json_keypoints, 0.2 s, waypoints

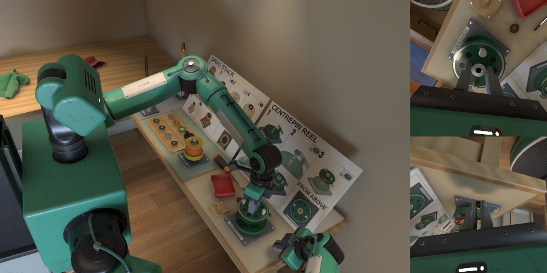R 576 -223 49, -9 64 -77, -86 -44 -27, 8. L 552 -95 103, 0 0 -100, 83 56 0, 27. Base. Camera 85 -654 949, 34 70 -63, 92 -39 6
{"right": {"points": [586.1, -299.2, 140.9, 587.7, -216.6, 52.7, 563.9, -228.7, 45.3]}, "left": {"points": [552.0, -95.6, 223.2, 571.9, -81.9, 103.2, 532.4, -108.3, 103.1]}, "base": [0.0, 0.0, 0.000]}

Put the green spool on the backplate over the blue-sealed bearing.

{"right": {"points": [586.2, -299.3, 141.0, 584.5, -218.4, 51.7, 567.3, -227.2, 46.4]}, "left": {"points": [552.3, -95.6, 221.2, 559.7, -88.4, 101.2, 544.8, -101.7, 101.2]}, "base": [0.0, 0.1, 0.000]}
